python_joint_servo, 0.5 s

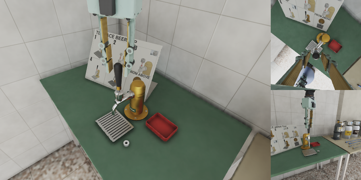R joints -20 36 95 0 50 168, 780 280 300, -1 0 -100, 53 -85 -1, 50. Torso joints 161. Camera 537 -63 558, 53 55 -65, 75 -66 4
arm.servo_j([-0.355, 0.623, 1.657, 0.008, 0.866, 2.936])
arm.gripper.move(0.050)
torso.move(0.161)

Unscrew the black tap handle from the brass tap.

arm.servo_j([-0.355, 0.629, 1.667, 0.008, 0.844, 2.936])
